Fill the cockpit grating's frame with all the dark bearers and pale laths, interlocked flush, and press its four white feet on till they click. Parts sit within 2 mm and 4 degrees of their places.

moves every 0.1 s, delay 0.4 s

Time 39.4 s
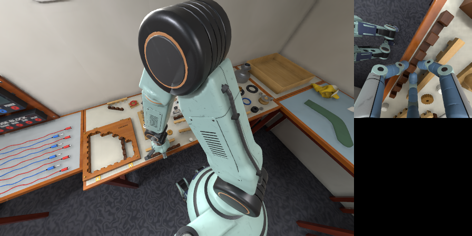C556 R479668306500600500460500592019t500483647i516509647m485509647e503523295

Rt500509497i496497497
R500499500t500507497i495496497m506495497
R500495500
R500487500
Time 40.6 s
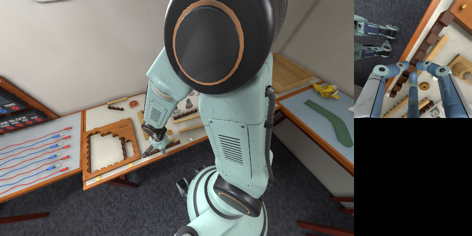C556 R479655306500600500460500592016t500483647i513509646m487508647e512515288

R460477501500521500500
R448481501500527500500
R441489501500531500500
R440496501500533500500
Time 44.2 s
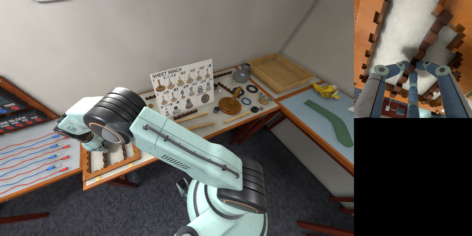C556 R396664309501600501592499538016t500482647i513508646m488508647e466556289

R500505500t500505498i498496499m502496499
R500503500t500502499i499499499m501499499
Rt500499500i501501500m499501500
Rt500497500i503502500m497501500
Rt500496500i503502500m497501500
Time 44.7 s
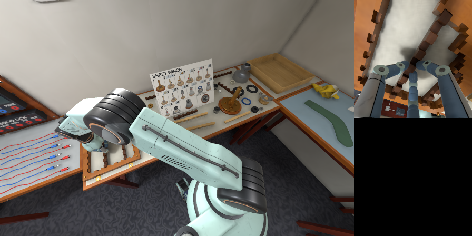C556 R396666309501600501592499539016t500482647i514508647m488508647e466557289

hold
Rt500500499m497501500
Ri501500500
R500499500t500501500i501500500
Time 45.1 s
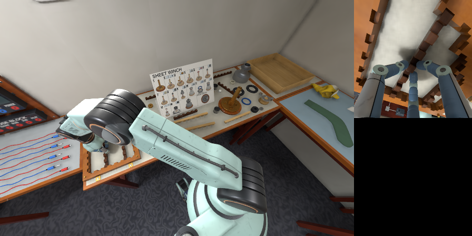C556 R396667309501600501592499539021t500480647i515509647m486509647e466558289

R500494500
R501486501t500499500i501501500m499501499
R508478507500497500500
R516473515500493500500i502501500m498501500
R526469525500488500500
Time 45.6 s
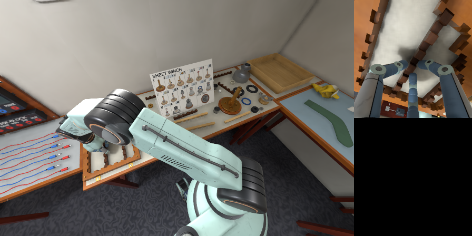C556 R396666309501600501592499539025t500479647i517510647m483510647e466557289

R536469534500484500500t500499500
R543474539499482500500
R545481541499481500500t500499500i501501500m499500500
R546487542500481500500t500499500
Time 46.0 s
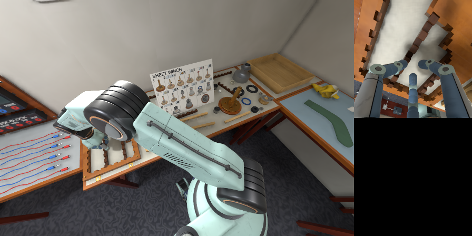C556 R401656313500600501589499545027t500478647i519511647m481511646e473547291

R547490542500480500500
R549492541500480499500
R550494538500480499500
R552495535500480500500
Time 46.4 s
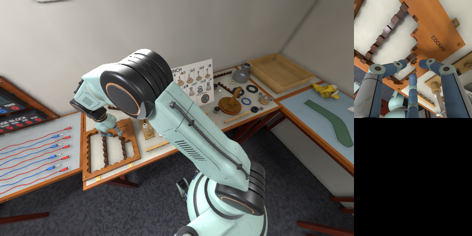C556 R419646330499600500574500568030t500477647i520512647m480511647e486536298

R554496533500480500500
R556500528500480499500
R558503523501480499500
R560506520501480500500
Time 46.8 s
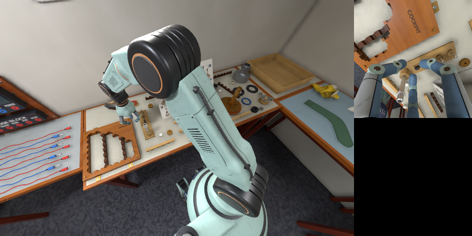C556 R442643347500600499550501587031t500477647i520512647m480511647e499530304

R561508518501479500500
R560511516501479499500
R559512517501480499500
R559514518500480499500
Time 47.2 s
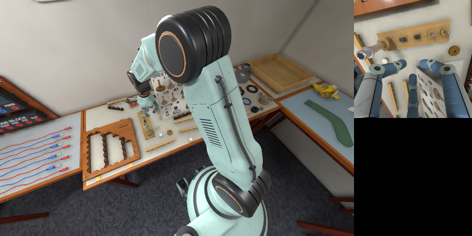C556 R467643358500600499522501598031t500477647i520512647m480511647e511525307

R558516519500480499500
R558519520501480500500
R554521519501481500500
R536520513501487499500
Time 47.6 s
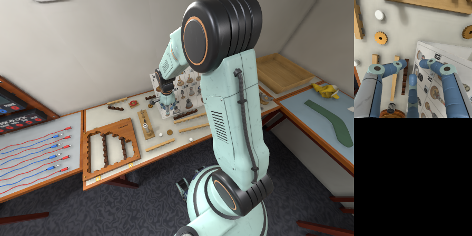C556 R493648365499600500492500600031t500477647i520512647m480511647e521524311

R517517507501493499500
R505510502
hold
hold
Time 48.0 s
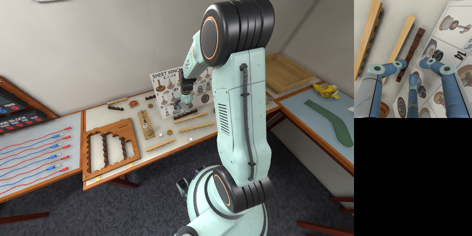C556 R517656373499600500464500593031t500477647i520512647m480511647e528528319

R499509498
R500518496
R500519497
R500515499t500505500i496497500m505498500
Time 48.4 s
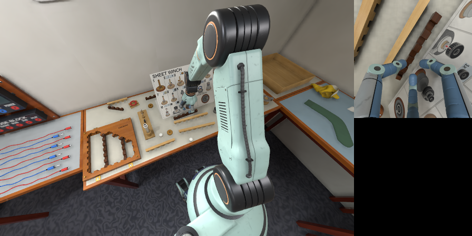C556 R519660374500600500461500592031t500477647i520512647m480511647e529530321

R500508500500499499500
Rt500505500i496497500m505497500
R500500500500500500500t500505500i495497500m505497500
Rt500505500i495497500m505497500
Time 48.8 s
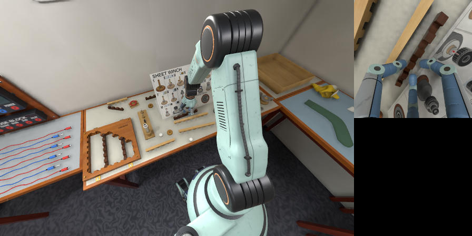C556 R519667373500600500461500592030t500477647i520512647m480511647e528534324

Rt500500499i495497500m505497500
R500501500t500499499i497498499m501499499
Rt500506498i495497497m506496497
R500500500t500509497i494496496m506496496
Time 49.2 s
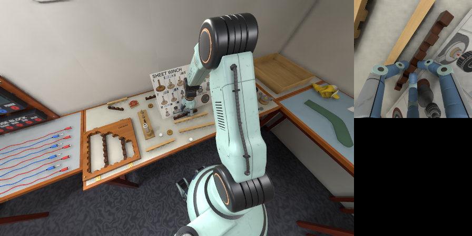C556 R519668373500600500460500592019t500483647i515509647m486509647e527534325

R500495500
R500487500t500506497m506495496
R500473500t500506498i495495497m505494497
R500464500
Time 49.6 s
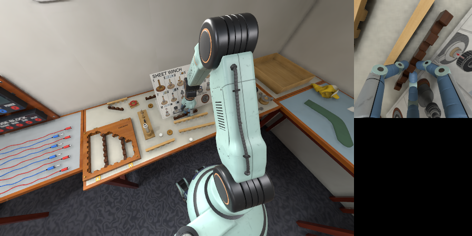C556 R519668373500600500460500592016t500482647i513508647m487508647e527534325

R500476500
R500491500
hold
hold
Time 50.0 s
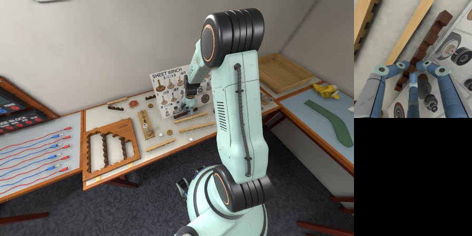C556 R519660373500600500460500592016t500483647i513508647m487508647e529528319

R486491497499498500500
R471482494499496500500
R457479491500495500500t500507497i496495497m504494497
R447479488500493500500
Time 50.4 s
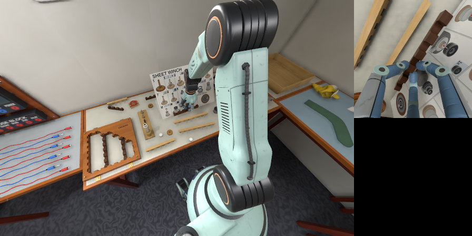C556 R519655373500600500460500592016t500483647i513508647m487508647e529527317

R441481487500492500500
R441485486499492500500
R440487485499491500500
R440489483500490500500
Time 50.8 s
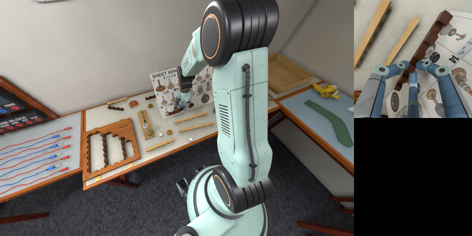C556 R505648370501600500455501589016t500483647i513508647m487508647e523524311

R441492479500487501500i497494498
R443494476499484501500
R444497472499479501500
R447502468499474500500
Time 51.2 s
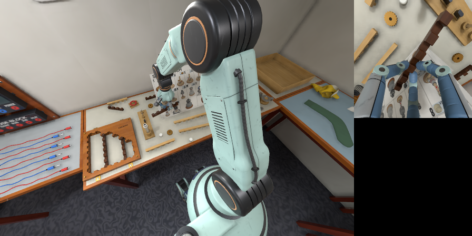C556 R479641364502600500443501582016t500483647i513508646m487508647e513525307

R448505464499470500500
R450508462499468501500
R452511460499467501500
R455513459499467501500
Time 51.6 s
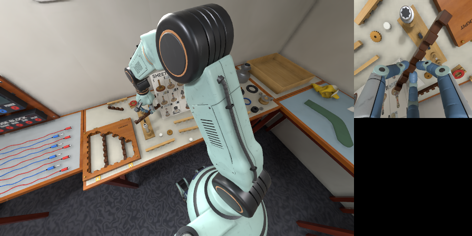C556 R454639353502600500423502564016t500483647i513508647m487508647e502528304

R455516458499467501500
R456519458499467500500
R458525460499469500500
R463529464500472501500
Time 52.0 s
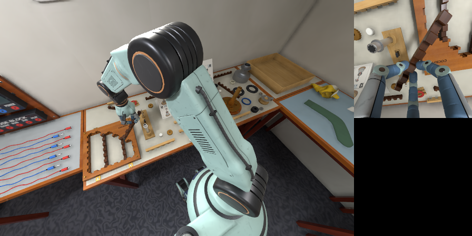C556 R432643337503600499402503520016t500483647i513508647m487508647e490533299

R477526478500482501500
R490519490500492501500
R498510498
R500503500
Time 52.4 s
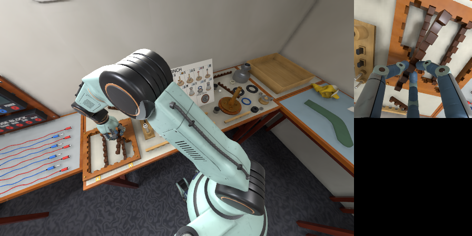C556 R413653319503600500404503472016t500483647i513508647m487508647e477543293

hold
hold
R502502500499501502500
R503504499498501503500
